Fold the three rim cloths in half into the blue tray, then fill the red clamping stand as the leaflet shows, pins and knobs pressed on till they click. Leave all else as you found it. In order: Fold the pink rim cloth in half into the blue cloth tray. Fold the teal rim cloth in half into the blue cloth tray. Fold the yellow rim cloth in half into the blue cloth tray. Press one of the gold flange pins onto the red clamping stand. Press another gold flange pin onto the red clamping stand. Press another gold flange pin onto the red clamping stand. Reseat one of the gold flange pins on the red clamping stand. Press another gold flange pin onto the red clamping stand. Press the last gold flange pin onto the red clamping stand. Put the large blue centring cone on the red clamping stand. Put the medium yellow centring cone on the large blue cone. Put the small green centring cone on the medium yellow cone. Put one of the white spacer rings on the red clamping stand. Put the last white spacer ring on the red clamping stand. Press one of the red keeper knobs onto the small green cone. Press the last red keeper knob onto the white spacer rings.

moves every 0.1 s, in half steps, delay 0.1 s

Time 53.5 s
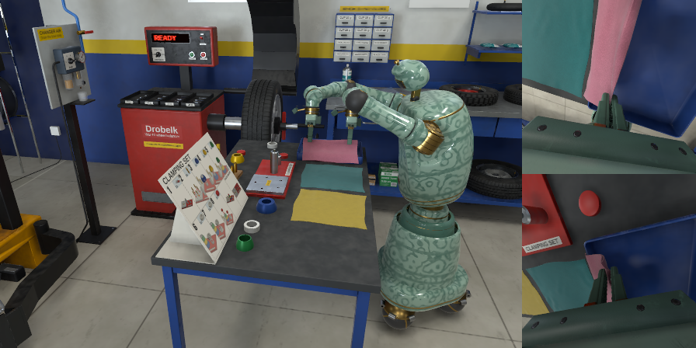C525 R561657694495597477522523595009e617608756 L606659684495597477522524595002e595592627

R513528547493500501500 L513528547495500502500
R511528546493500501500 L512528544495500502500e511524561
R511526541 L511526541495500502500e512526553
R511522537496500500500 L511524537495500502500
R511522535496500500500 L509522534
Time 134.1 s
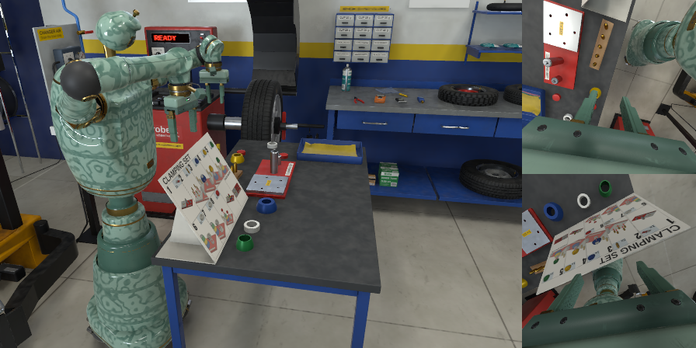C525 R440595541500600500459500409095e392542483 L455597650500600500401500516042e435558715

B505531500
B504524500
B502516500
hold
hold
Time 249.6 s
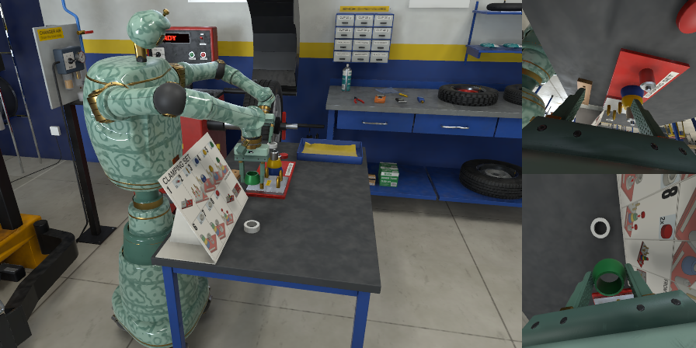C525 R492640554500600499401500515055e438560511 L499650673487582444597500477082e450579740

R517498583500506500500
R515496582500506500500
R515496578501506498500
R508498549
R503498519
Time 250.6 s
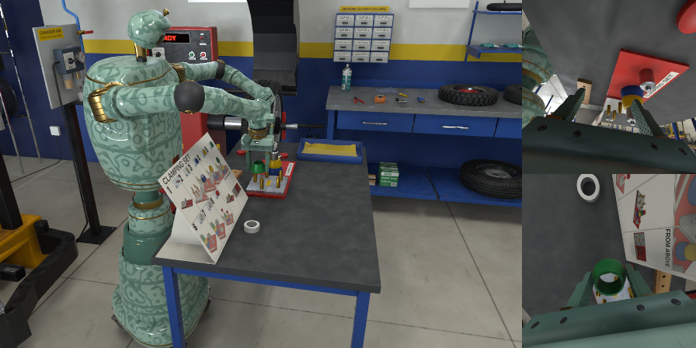C525 R497640575500600500402500521055e448562527 L499650673487582444597500477082e450579740

hold
hold
hold
B500502500
B500509500
B500518500
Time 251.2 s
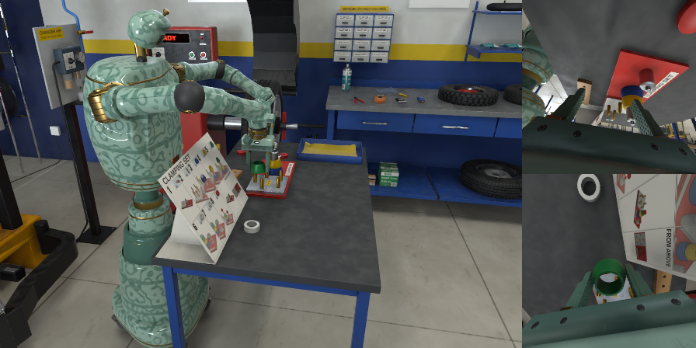C525 R497641575500600500402500521055e448562528 L499650674487582444597500477082e450579741

B500527500
B501535501
B501542501
B500547500
B500551500
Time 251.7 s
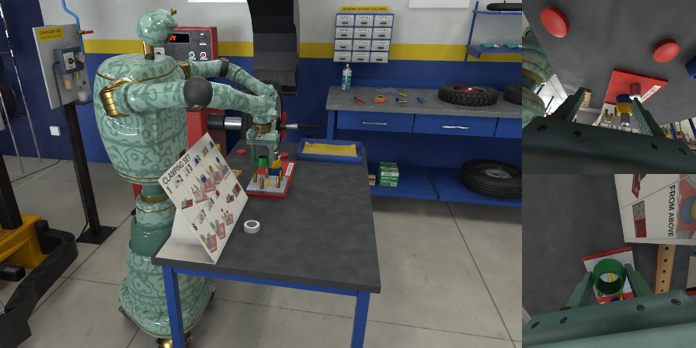C525 R502641592500600500402500521055e452562542 L504650690487582444597500477082e454579755

B500553501
B501552501
B501549501
B500545500
B500539500
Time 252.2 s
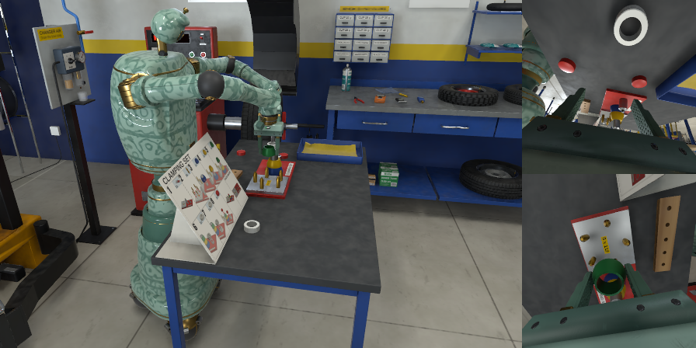C525 R508641618500600500402500520055e459562568 L510650716487582444597500478082e460579781

B500531500
B500522501
B500512500
hold
hold
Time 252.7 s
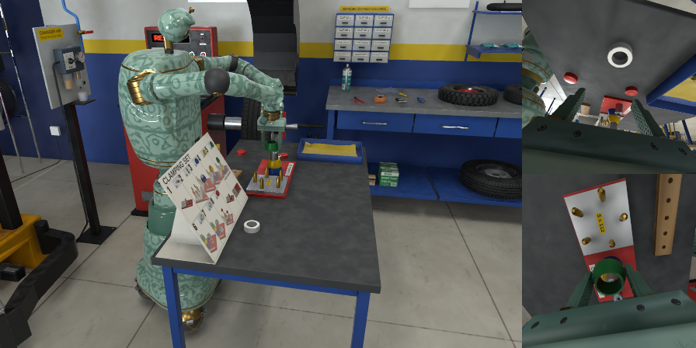C525 R511641630500600500402500520055e462562582 L513650728487582444597500478082e463579795

hold
hold
hold
hold
hold
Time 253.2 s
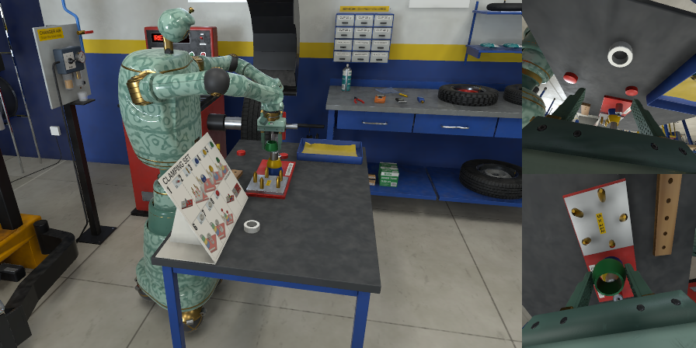C525 R511641630500600500402500520055e462562582 L513650728487582444597500478082e463579795

R511500537
R520502571
R518506571
R508510542
R502518516
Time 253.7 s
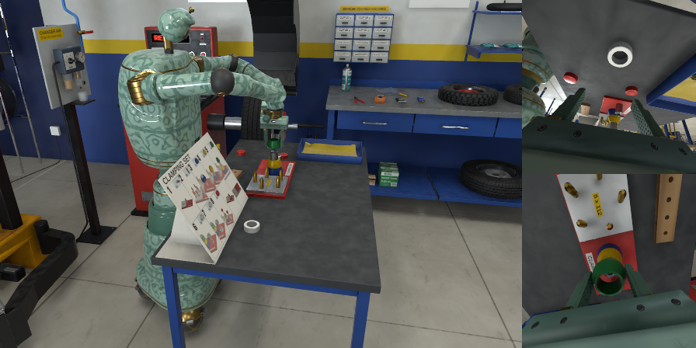C525 R514642641500600500402500520055e466564591 L513650728487582444597500478082e463579795

R498526504
R499526502
R499520502
R498516499
R496516498
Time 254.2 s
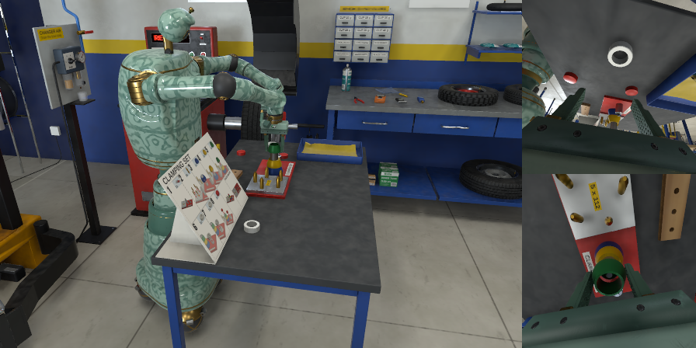C525 R515648642500600500402500520055e467568593 L513650728487582444597500478082e463579795

hold
R499504502
R499498502
hold
hold
R497512501
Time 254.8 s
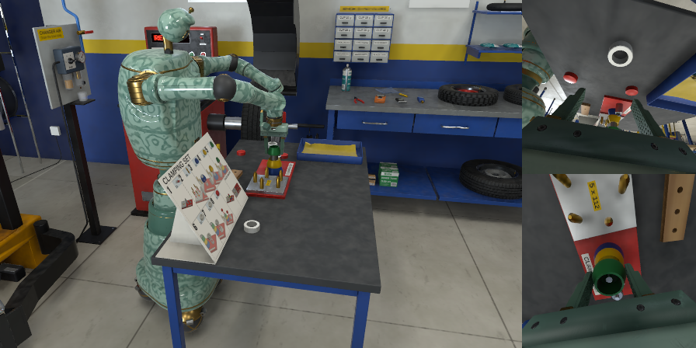C525 R514650642500600500402500520055e467570593 L513650728487582444597500478082e463579795

R498528499
R498528499
R499518502
R499512502
R497512501
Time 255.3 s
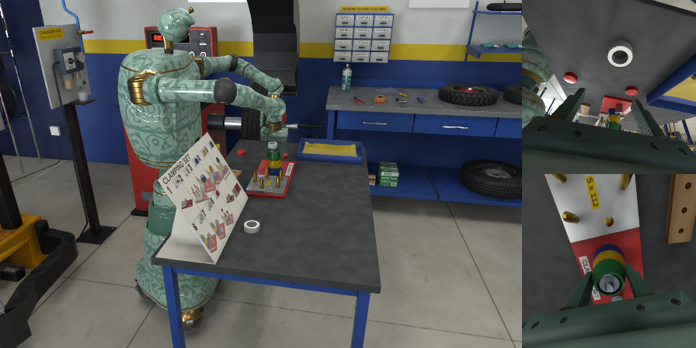C525 R515656642500600500402500521055e467573594 L513650728487582444597500478082e463579795

hold
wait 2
R498502499
R498500499500500500521
hold
hold
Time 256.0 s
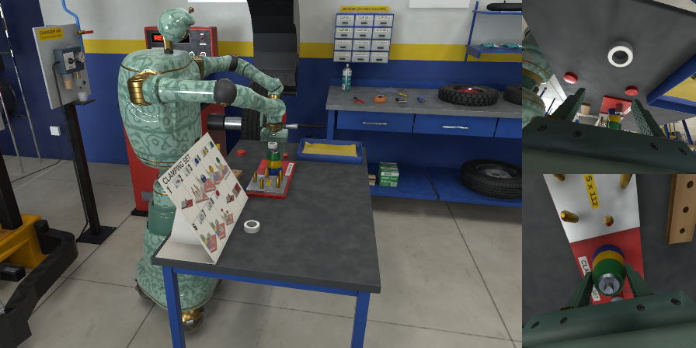C525 R514656642500600500402500520057e467574594 L513650728487582444597500478082e463579795

hold
hold
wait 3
R499470497 L500504500
R498444490 L500508500
R492448466 L499510502
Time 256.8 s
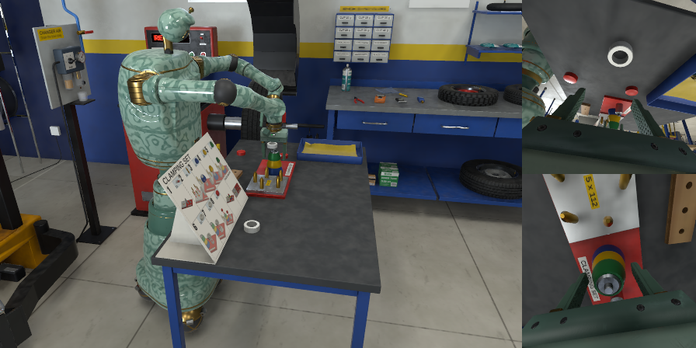C525 R514655642500600500402500520076e467573594 L513650728487582444597500478082e463579795

R486470446 L501510503501500498500
R485482433 L502510501
R484486430 L502508501
R483492421500498500500 L501510503
R478500413 L501512503
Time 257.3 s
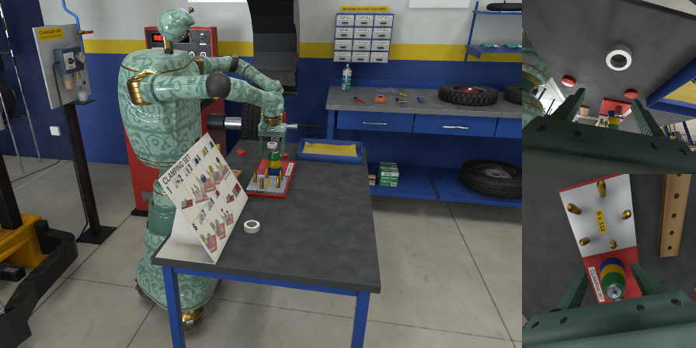C525 R511646628500600500402500520076e462566581 L513653728487582444597500477082e464580794

R477504406499496502500 L500512500
R478504404 L500510500500500500497
R479502406499496502500 L502512501
R478502408 L501512503
R477502406500498500500 L501512503
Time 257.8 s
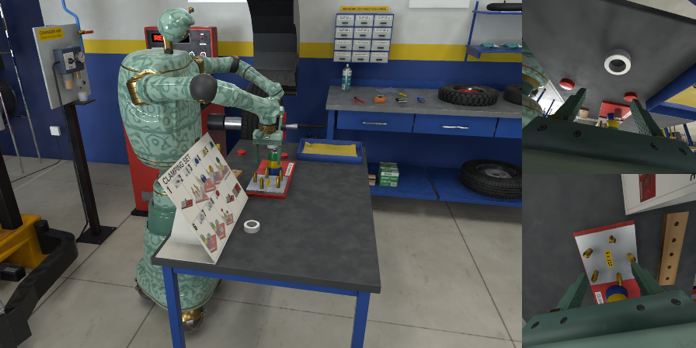C525 R506647605500600500402500517076e452564565 L514656728487582444597500477079e465581793

R478504404500496500500 L501512503
R477504406 L502512501
R477504406497496501500 L502512501
R479502406 L501512503
R479502406499498502500 L501512503500500500497
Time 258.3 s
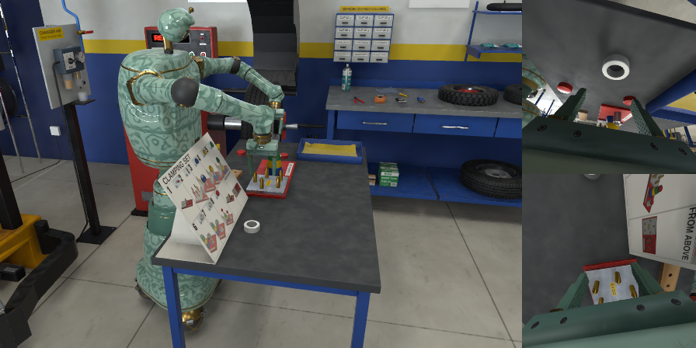C525 R501648580500600500401500514076e440564552 L514660729487582444597500477079e466582792

R477502406500498500500 L502512501
R477502406500496500500e459518470 L502512501
R477502406 L501512503
R479508406499496502500 L501512503
R480522409497494501500 L502510501
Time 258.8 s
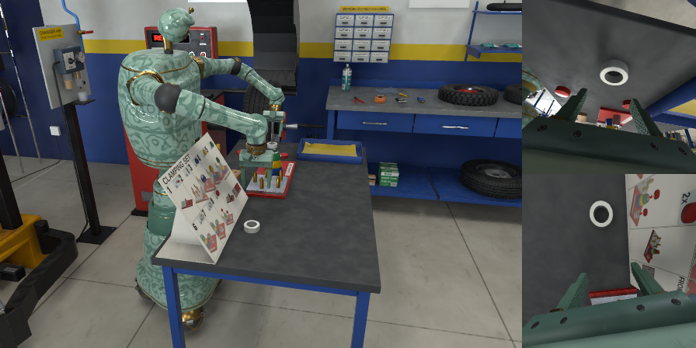C525 R495648556500600501401500512076e429567544 L515663729487582444597500477076e467583792

R481540412497494501500 L502512501
R483550412500494500500 L501512503
R484548419500494500500 L501510503
R489530450498496499500 L500506500
R495510481 L500502500
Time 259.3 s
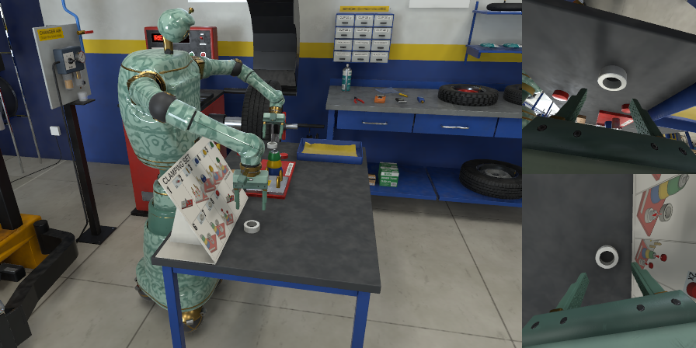C525 R491658533500600501400500506076e425574542 L516666730487582444597500477076e468585791

hold
hold
hold
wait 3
R499500502
hold
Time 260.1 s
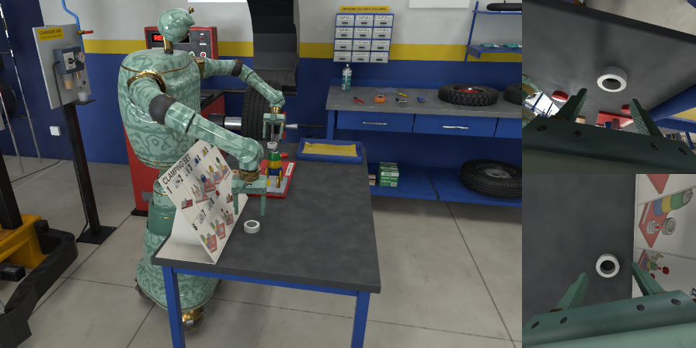C525 R490659531500600500400500506076e425575542 L516667730487582444597500477076e468585791

hold
hold
R506532511 L499518502
R511564520 L501534503
R508566516 L501538503
R504544506 L500528500
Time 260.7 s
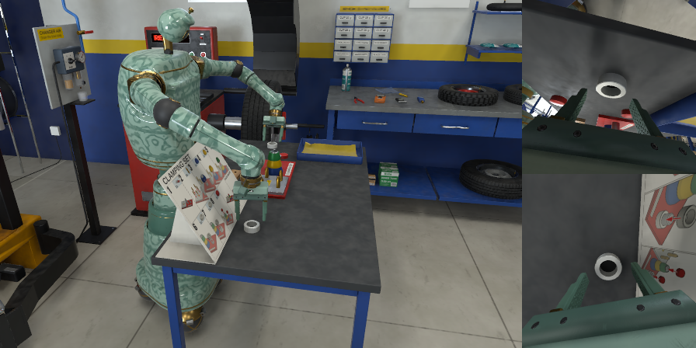C525 R492668533500600500400500506076e428578543 L516671730487582444597500477076e469586790

R498532499 L496524498
R497530501 L497520501
R500520500 L499514502
hold
L500500500
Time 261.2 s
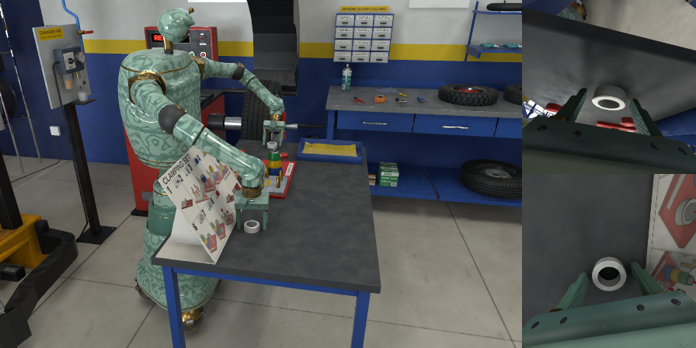C525 R492676534500600500400500506076e431584545 L516676730487582444597500477076e470589788

R498498499500500500460 L498498499500500500460
R498498499500500500460 L500498500500500500460
R500500500500500500460 L500500500500500500460
R500500500500500500460 L500500500500500500490
R500500500500498500490 L498500499500500500490
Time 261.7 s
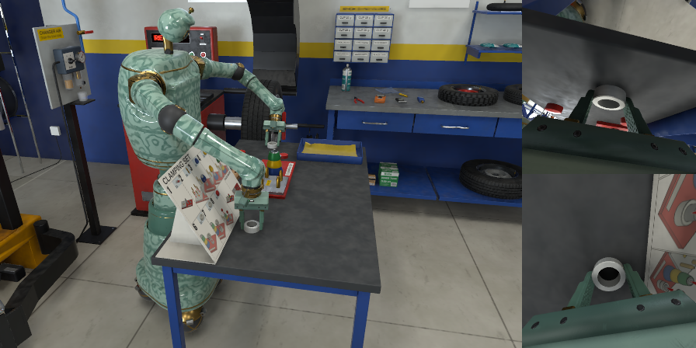C525 R492675533500600500400500506051e431584545 L516676730487582444597500477052e470589788

R500500500500500500490 L498500499500500500490
R499500502500500500490
hold
hold
R498500499
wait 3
R500480500 L499482502
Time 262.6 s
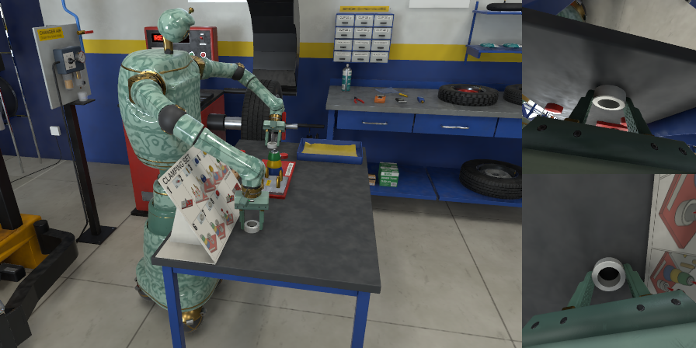C525 R492675534500600500400500505051e431584545 L516676730487582444597500477052e470589788

R500458500 L499462497
R503430508 L500436485e496466509
R503416519 L500424470e500464506
R509422545500504500500 L503436441
R514440569502506501500 L503460415
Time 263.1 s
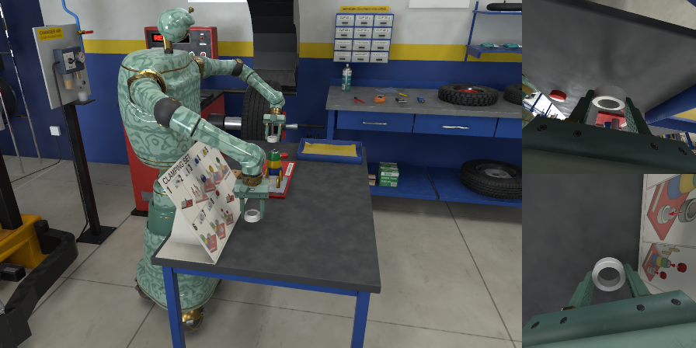C525 R493663535500600500400500505051e428576543 L516665727487582444597500478052e469584790

R518448581502506501500 L505472400
R517450583500506500500 L505474400
R515450584500506500500e514462513 L504474402
R515452584500506500500 L502476401
R516464585502506501500 L504486404
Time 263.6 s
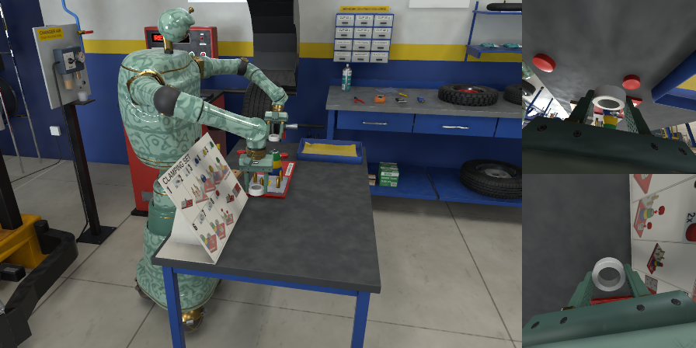C525 R496649555500600499401500510051e429568544 L517657703487582444597500477052e479582781

R518480586503506499500 L505496406
R517488588503506499500 L506500409e543498434
R515488589500506500500 L505500411
R516486587500506500500 L503500410
R517486583500506500500 L503502415
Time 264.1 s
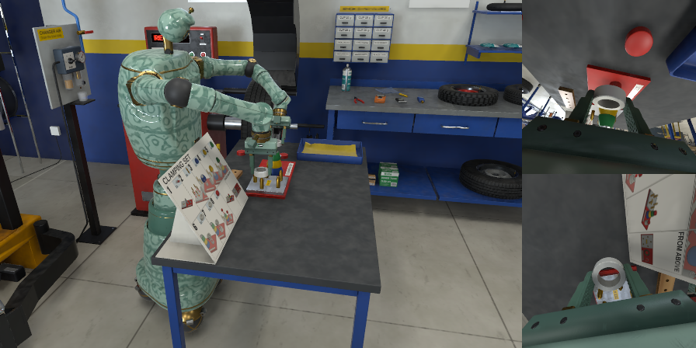C525 R500643577500600500401500516051e438564550 L519656679487582444597500477052e490581765

R513492562 L502502434
R506498537 L502502460
R502498516 L499502482
hold
hold
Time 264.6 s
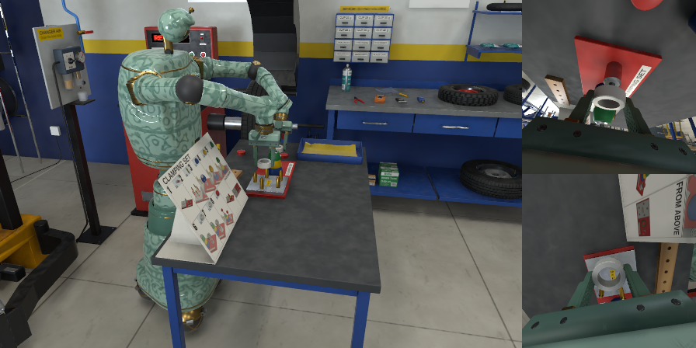C525 R503641591500600500402500519051e444563556 L519656664487582444597500477052e495583753

L499498502
hold
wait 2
L502514501
L503526499
L501528498
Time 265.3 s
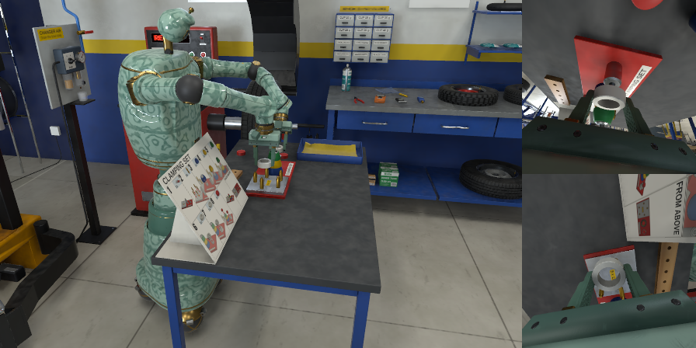C525 R503641590500600500402500519051e444563556 L519657664487582444597500477052e495583753

L500522500
L499518502
L499520502
L500534500
L500548500
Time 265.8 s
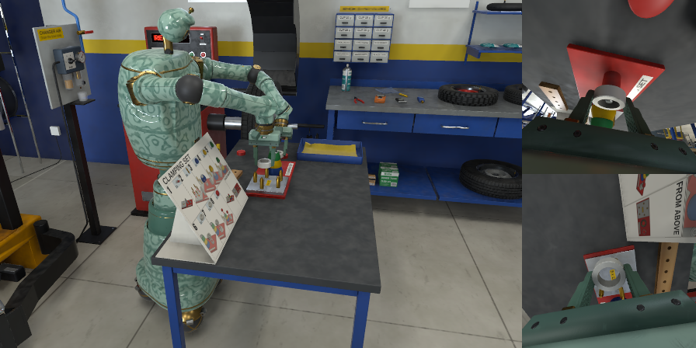C525 R503641590500600500402500519051e444563556 L520664664487582444597500477052e494587751

L498540499
L498524499
L500514500
L499512502
hold
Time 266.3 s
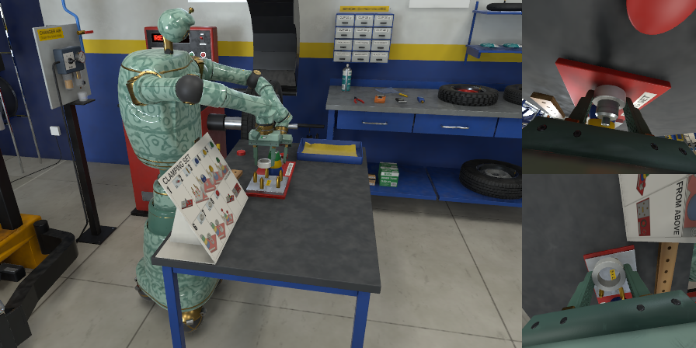C525 R503641590500600500402500519051e444563556 L520672664487582444597500477052e494593749

hold
hold
L499502502
L499500502500500500518
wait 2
L498498499
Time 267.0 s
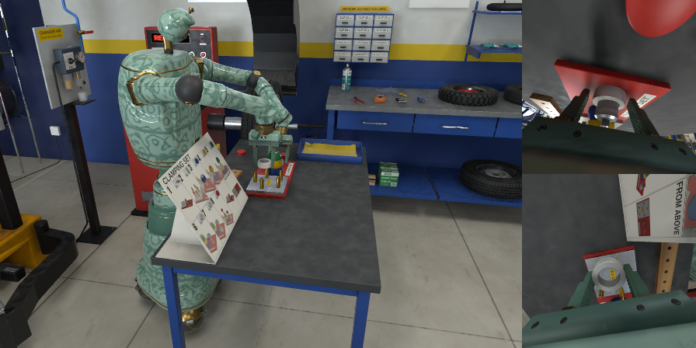C525 R503641590500600500402500519051e444563556 L520673664487582444597500477070e494593749

hold
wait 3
R503500519 L502472510
R508498542 L503446523
R514496569 L502438551e492454551
R519494584501502498500 L496450572
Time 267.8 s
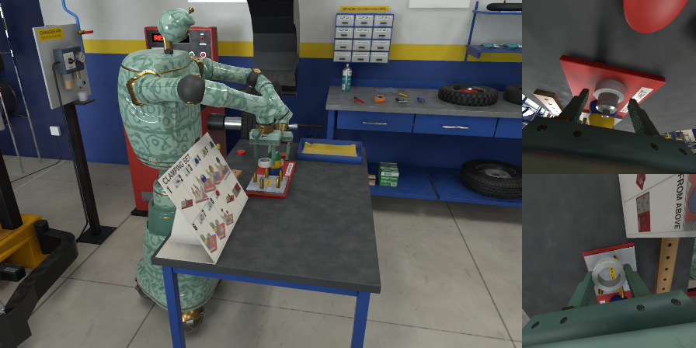C525 R504641594500600500402500519051e446563558 L520667666487582444597500478070e494590752

R519496588 L475470574
R517498583 L453490565
R517498579 L439498557
R517498579 L437498556
R517498579 L437500556
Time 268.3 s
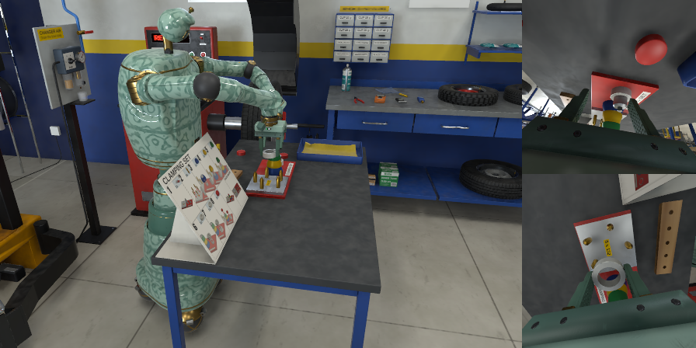C525 R509641615500600500402500520051e457564571 L513661682488582444598499478070e487583769

R517498579 L437500556
R515498573 L436504549
R513498568 L434508539502502501496
R513498566 L431510534
R513500566501502498500 L431510534
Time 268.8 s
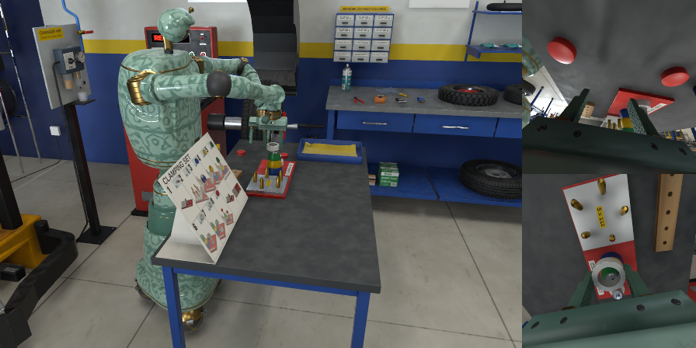C525 R513641635500600500402500520051e464565586 L496661696487582444597500477066e476582784

R513500568 L433510537
R513502566 L434510533
R513514562 L445512522
R511530557 L460514513
R507548540 L474514506
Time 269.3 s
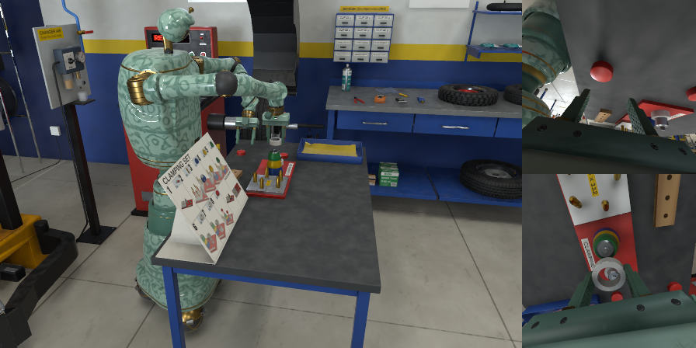C525 R517642652500600500402500521051e468568601 L480664704487582444597500477066e465583793

R504558521 L481512503e499498502
R501542507 L491508501
hold
R500500500
hold
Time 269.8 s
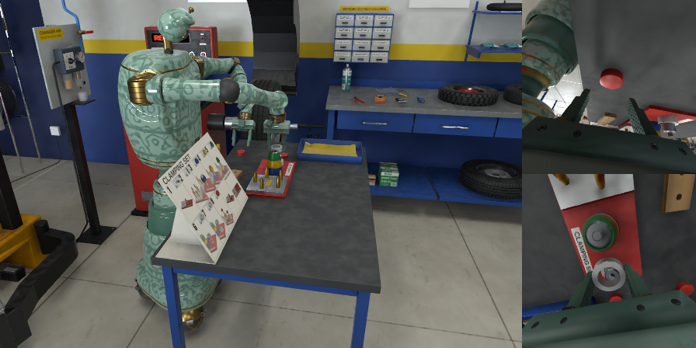C525 R518652658500600500402500520051e469576608 L476667705487582444597500477066e465583793

hold
hold
R504506521 L497506501
R506516542 L495512502
R506522542 L497516503
R503522525 L500516500
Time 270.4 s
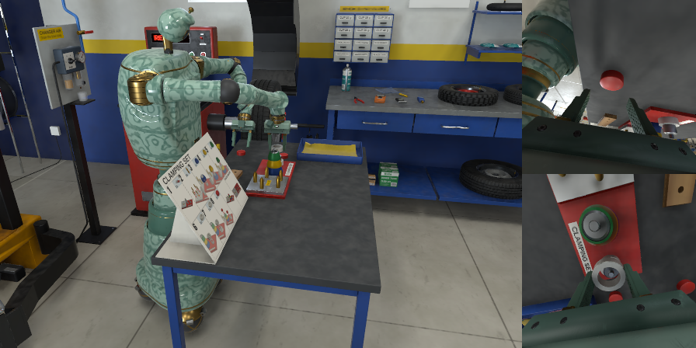C525 R519654662500600500402500520051e469578614 L475668705487582445597500477066e465583793

R501522507 L499516497
R499524502 L499516497
R500522500 L500514500
R500520500 L499512502
R498518499 L499512502
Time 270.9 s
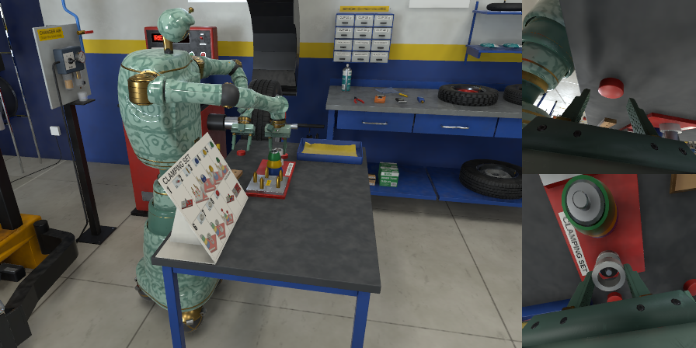C525 R519660665500600500402500521051e469583618 L475672705487582445597500477066e466585792

R498516499 L498512499
R498516499 L498512499
R500518500 L500510500
R500518500 L500508500
R498516499 L500508500
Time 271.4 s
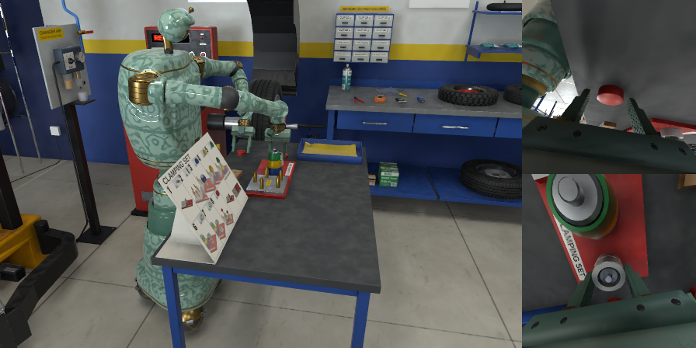C525 R519665665500600500402500521051e468586619 L475676705487582445597500477066e467587791

R497510501
hold
hold
R498502499
R498500499500500500520 L498502499498498499460
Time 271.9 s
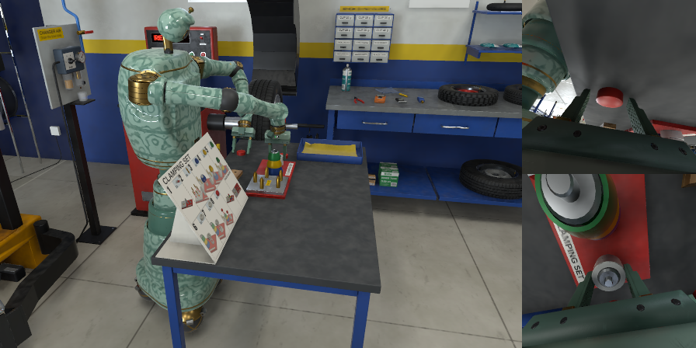C525 R519667665500600500402500520051e468588620 L475677705487582445597500477066e468587791

L498504499498498499460
L498504499500500500460
hold
L501504498501500498460
R500498500 L498504499501500498490
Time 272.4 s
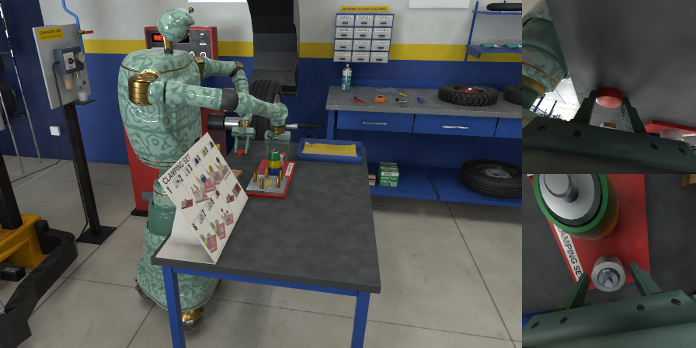C525 R519667665500600500402500520071e468588620 L475677705487582444597500477042e467587791

L498504499500500500490
L498504499500500500490
hold
hold
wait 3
R500466500 L498488499
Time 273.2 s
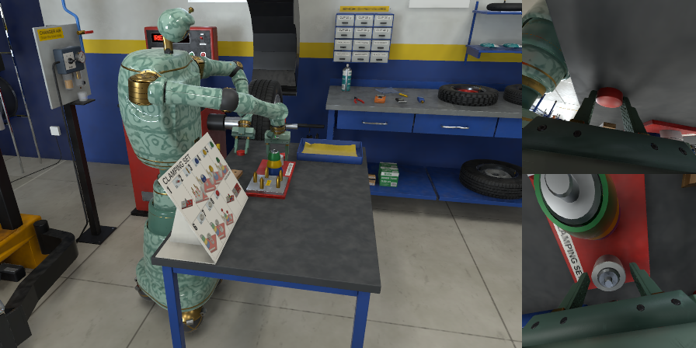C525 R519667665500600500402500520071e468588620 L475677705487582444597500477042e467587791

R500430500 L498472499
R499408497 L502448496
R497408492500502500500 L503436493
R493420475 L509436489
R487434460 L516442483
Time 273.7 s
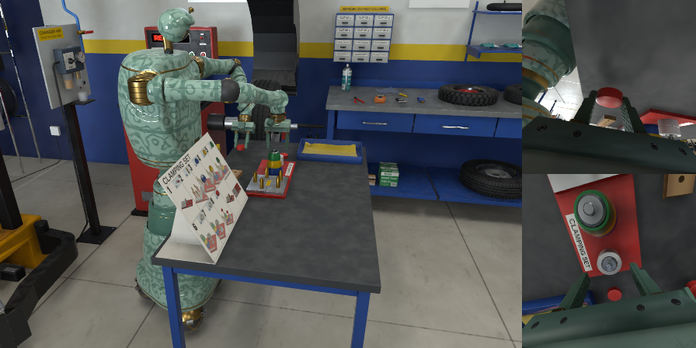C525 R519650665501600500402501521071e469576615 L476668705487582444597500478042e465584793

R482442451 L519446480
R480446448 L518448477
R477458441499496502500 L520458474
R472470432499490502500 L521470470e531482478
R470478427501488503500 L523476466e534482475
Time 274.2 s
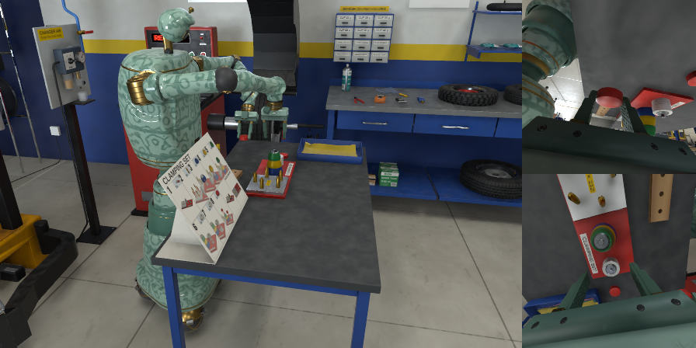C525 R515636652501600500402501520071e468564600 L481654699487582444597500477042e467580792

R471480425501490503500 L523476466e530490476
R471480425499490502500 L523474466e526494479
R468478426500488500500 L522474468e528488475
R468480426500488500500 L522476468
R469480424499488502500 L523476462
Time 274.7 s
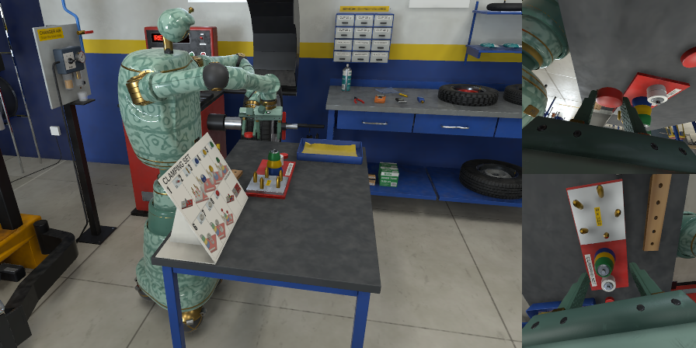C525 R507630634501600500401501510071e461557580 L487648691487582444597500477042e475576786

R462476419499482502500 L537482444
R451470414499476502500 L551488424
R447468410499472502500 L559492412
R447468410499470502500 L561492411
R446468412499470502500 L561492411
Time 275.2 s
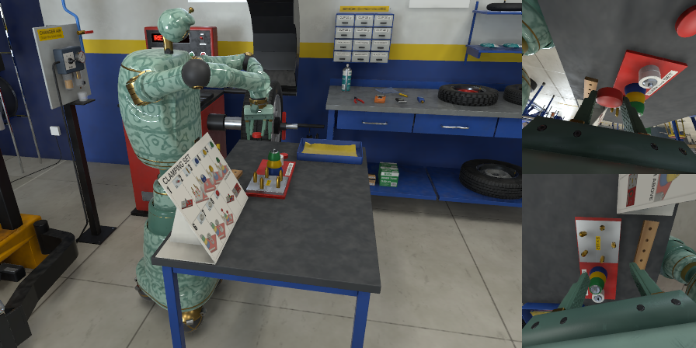C525 R497623613501600500400501492071e447552562 L498644675486582445597501477042e487574771

R448468417499472502500 L560492414
R458476435499476502500 L550496428
R472484453499480502500 L541500444
R477488467499482502500 L536502455
R482488471499484502500 L535502458
